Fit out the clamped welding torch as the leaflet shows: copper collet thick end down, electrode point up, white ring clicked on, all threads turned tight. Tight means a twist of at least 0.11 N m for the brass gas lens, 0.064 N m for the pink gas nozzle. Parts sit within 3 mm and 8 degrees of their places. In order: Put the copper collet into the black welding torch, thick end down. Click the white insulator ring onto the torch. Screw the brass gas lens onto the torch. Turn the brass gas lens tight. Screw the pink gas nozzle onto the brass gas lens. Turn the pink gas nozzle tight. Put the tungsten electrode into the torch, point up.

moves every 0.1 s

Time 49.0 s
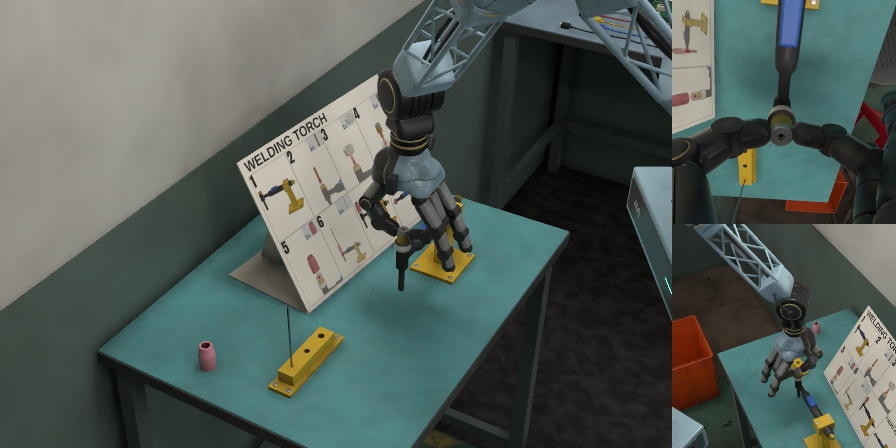C535 R530756609500600500589500454017t500476658i530599675m500517660r470595676e569600543

R500500500500487500500m500501499
R500499501500477500500t500498499m500502499
R500500500500467500500t500496500i500506497m500506500r500507497
R500500501500458500500t500496500i500514491m500507500r500517491
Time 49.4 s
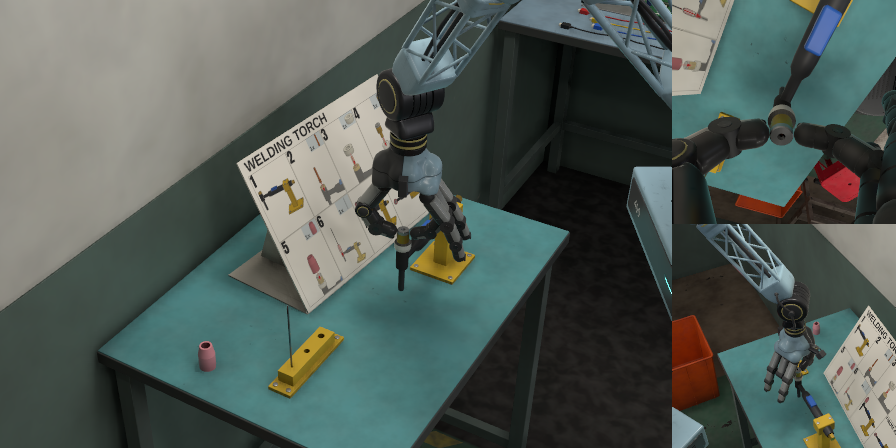C535 R529756609500600500600500492023t500474658i530602674m500521659r470598675e571597549

R500499501500453500500i500518488m500505501r500519489
R500499501500451500500t500500501i500516489r500515490
R500500500500451500500t500501500i500512490r500512491
R500500500500450500500i500507494r500511491
